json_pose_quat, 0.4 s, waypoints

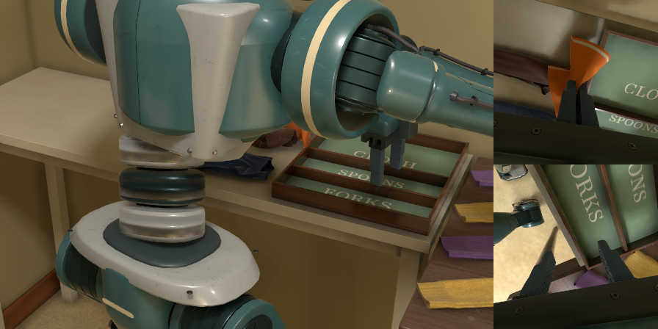R 332 -151 109, 5 -1 -100, 100 1 5, 60. L 536 136 125, -3 12 -99, 21 -97 -12, 3. Base. Camera -727 -658 719, 70 54 -46, 61 -79 1
{"right": {"position": [0.332, -0.151, 0.109], "rotation": [0.023, 0.704, 0.710, 0.014], "gripper": 0.060}, "left": {"position": [0.536, 0.136, 0.125], "rotation": [0.061, -0.992, -0.106, 0.011], "gripper": 0.003}, "base": [0.000, 0.000, 0.000]}

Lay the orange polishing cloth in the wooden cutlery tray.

{"left": {"position": [0.562, 0.011, 0.060], "rotation": [0.055, -0.993, -0.107, -0.014], "gripper": 0.005}}
